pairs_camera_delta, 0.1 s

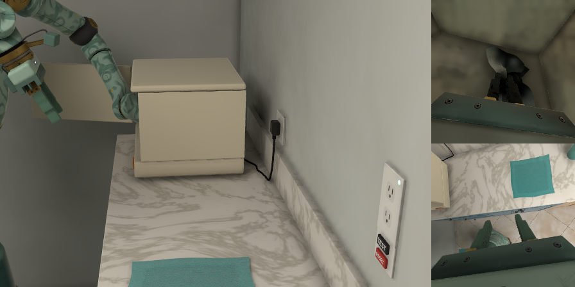R -333 -65 1173, 46 80 40, 20 34 -92, 50. L -94 -24 1803, 85 43 29, 14 35 -92, 14. Camera 1549, 1 -94 -34

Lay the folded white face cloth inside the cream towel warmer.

R: position x=+0 y=+0 z=+0 | L: position x=-1 y=+4 z=+1 rotation rx=+0.0 ry=+0.1 rz=+0.1 grip=+6
